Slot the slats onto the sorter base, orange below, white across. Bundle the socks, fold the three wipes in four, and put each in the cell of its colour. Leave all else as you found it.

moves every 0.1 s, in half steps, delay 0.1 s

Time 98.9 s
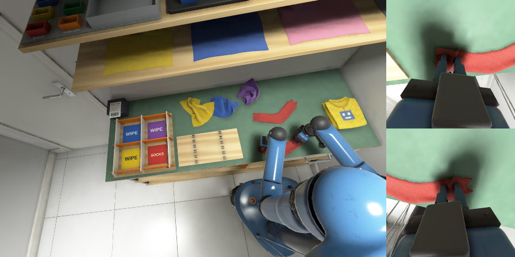C566 R623760332500600500578500562021e661704262 L575760320500600500597500475021e555704243

hold
R502508500500500500492 L500506500500500500492
hold
R502506498500500498494 L498504500500500502494
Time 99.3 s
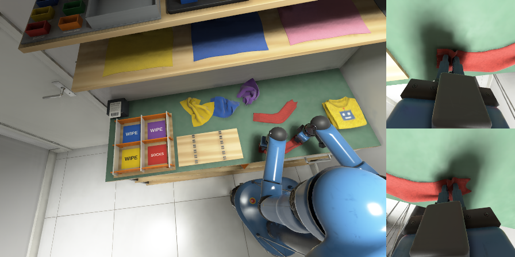C566 R623760332500600500578500562008e661704262 L575760320500600501597500475008e555704243

hold
R500506498498500500495 L500506500498500500500
hold
R502508500 L500504500
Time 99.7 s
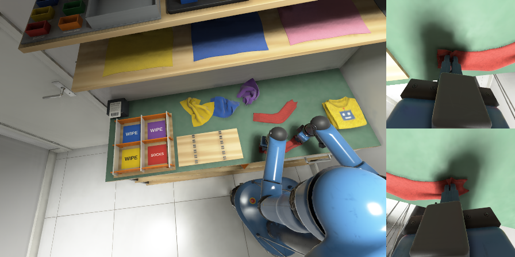C566 R623760332500600500578500562003e661704262 L575760320500600500597500475007e555704243

hold
R502506498
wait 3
L498506500
hold
L500504500
R502508498
hold
L500506500
hold
hold
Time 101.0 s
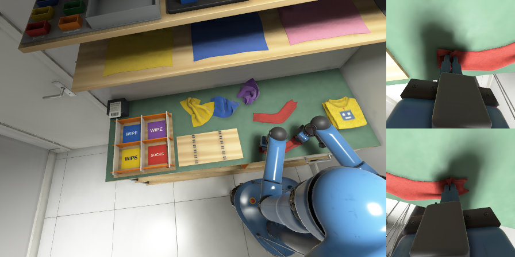C566 R623760332500600500578500563003e661704262 L575760320500600500597500475007e555704243

L498504500
hold
R502506498
L500506500
hold
R502508498
hold
L500504500
hold
hold
L500506500
R502506498
hold
hold
R502508498 L498504500
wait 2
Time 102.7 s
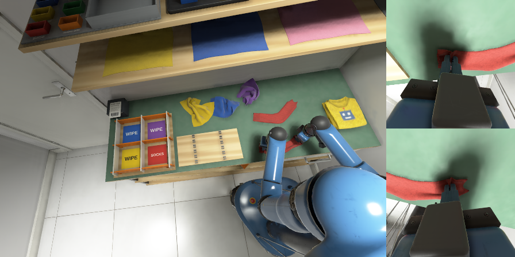C566 R623760332500600500578500563003e661704262 L575760320500600500597500475007e555704243

L500506500
hold
hold
R502506498
L500504500
R502508498
hold
hold
L500506500
hold
hold
hold
hold
L500504500
hold
R502506498
L500506500
hold
R502508498
L500504500
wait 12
R502484502 L500482502
R501460504 L499458506
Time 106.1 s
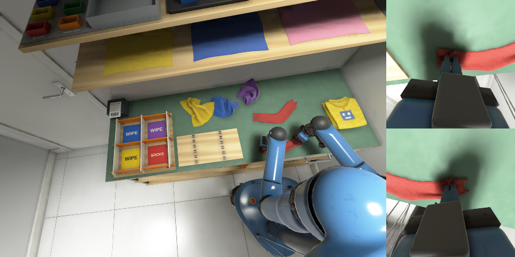C566 R623760332500600500578500563003e661704262 L575760320500600500597500475007e555704244

R499446508 L499446508500500500495
R499446506 L499444506
R499446506 L499444506
R499450506 L497450506
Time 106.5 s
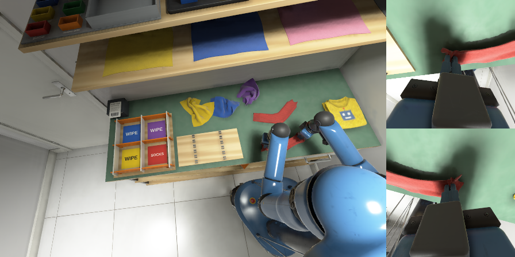C566 R623747333500600500578500562003e660704264 L575746322500600500597500475003e555704246

R499470504 L497470504
R500490502
hold
hold
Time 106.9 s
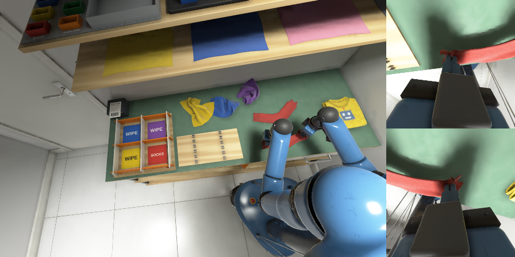C566 R623743334500600500578500562003e659704266 L574742323500600500597500475003e556704248

hold
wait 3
R501500508 L501500508
R501500520500498500500 L501500518
R503500533 L501500531500498500500
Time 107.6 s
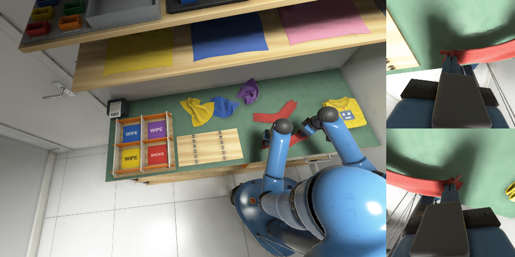C566 R623743335500600500578500563003e658704267 L575742324500600500597500475003e556704250

R502500543500498500500 L502500541500496500500
R502498555 L503498549
R503498561502496500500 L504498555500498500500
R503498561 L503498557502496500500
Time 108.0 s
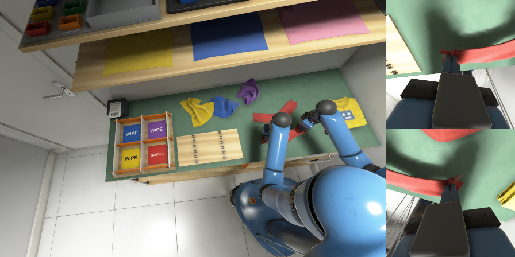C566 R623743346500600500577501564003e655702276 L575742333500600500597500477003e558703260

R503498561500496498500 L503498557502496500500
R503498561 L502498555500496500500
R501498563502498500500 L502498555
R501498563502496500500 L504500555502496500500
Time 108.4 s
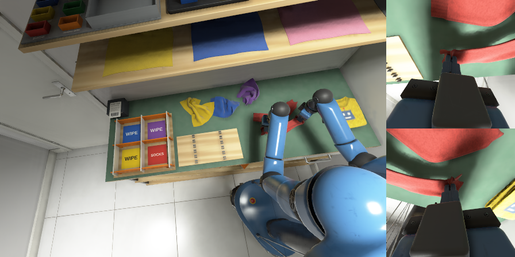C566 R624742360500600500575500566003e652698288 L576742346500600499598500480003e560701271

R503496561 L504500555
R503496561500496500500 L504498555500496500500
R503500561 L503498557
R501506559502498500500 L502506555500498500500
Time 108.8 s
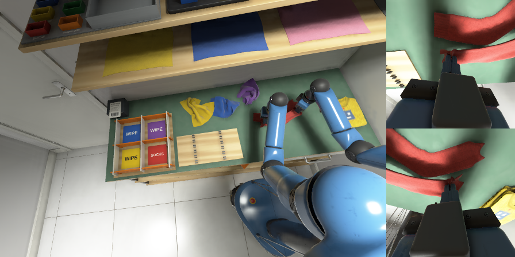C566 R624742375500600499573500568003e649693300 L577742360500600500599500483003e562697283

R500516555502498500500 L500516551
R499532544 L500532540502498500500
R499544532 L497546530
R500548516 L498550516
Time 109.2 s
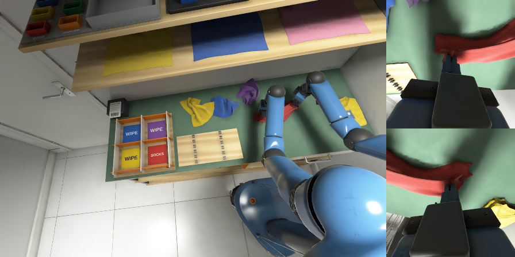C566 R624748385500600500572500569003e647687309 L577748369500600500599500484003e563693291

R499546504 L499544506
R500534500 L500536498
R500522498 L500524498
R500512498 L500512498
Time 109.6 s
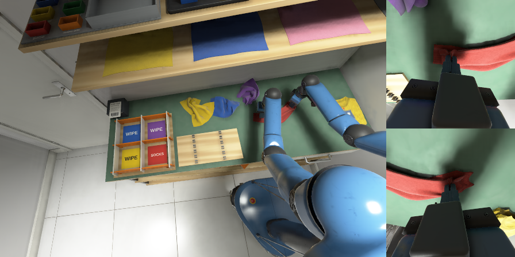C566 R624757386500600500573500569003e647686310 L577757371500600500599500484003e563692292

hold
hold
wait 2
R499502494 L501502494
R498504490 L504504488
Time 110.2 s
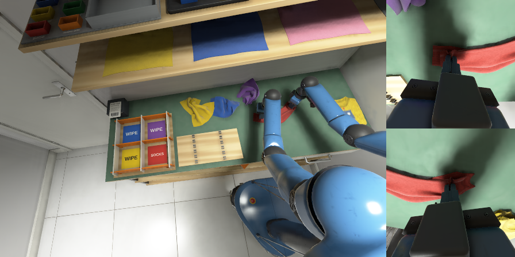C566 R624758386500600500573500569003e647687310 L577758370500600500599500484003e563693291

R499502492
hold
hold
R500500500
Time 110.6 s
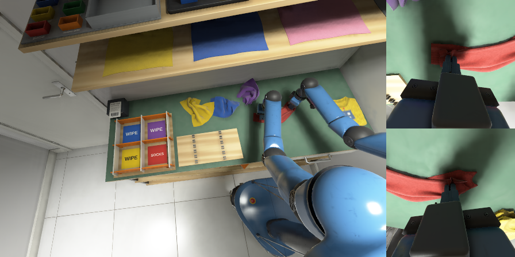C566 R623758384500600500572500569003e647687309 L577758369500600500599500484003e563693290

R500500500500500500528 L500500500500500500527
hold
hold
hold
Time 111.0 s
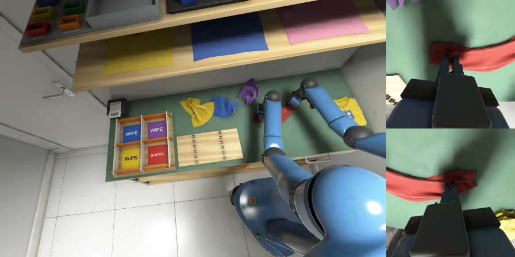C566 R623758384500600500573500569017e647687309 L577758369500600500599500484028e563693290

hold
hold
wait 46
R500488500 L500490500
R500478500 L500478498
